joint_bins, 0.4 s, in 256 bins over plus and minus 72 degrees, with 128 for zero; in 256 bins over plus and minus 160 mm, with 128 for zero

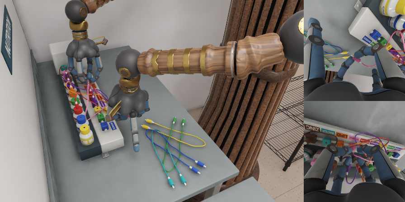R joints 58 42 -92 83 46 -77 -27, 665 -258 991, 6 12 -99, 56 82 14, 31, tips 0 -25 179, 25 0 179, 0 25 179, -25 0 179. L joints 38 46 -101 81 59 -65 -145, 611 39 966, -5 -26 -96, 97 -23 2, 7, tips 0 13 161, 128 0 172, 0 -13 161, -117 0 176. Torso joints 709. Base. Camera 861 628 1562, -40 -67 -63, -86 51 1

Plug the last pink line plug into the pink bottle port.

147 124 130 138 157 118 110 37 128 129 128 127 128 128 128 128 128 129 128 128 152 106 123 154 117 143 157 0 128 128 128 128 128 128 128 128 128 128 128 128 127 128 128 128
